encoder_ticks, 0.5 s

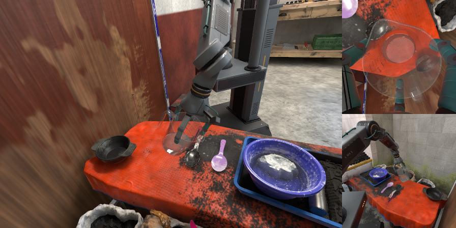R joints -58 56 68 -41 66 68, 465 496 665, 30 -15 -94, 92 -23 32, 112, tips 0 -60 148, 56 35 147, -56 35 148. Torso joints 296. Camera 593 921 1024, -16 -83 -54, -96 26 -12
1386,2687,2819,1577,2801,2822,112,0,-60,148,56,35,147,-56,35,148,296

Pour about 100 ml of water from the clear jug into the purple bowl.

1198,2718,2803,1410,2862,2827,97,2,-43,148,15,13,143,-19,25,144,296
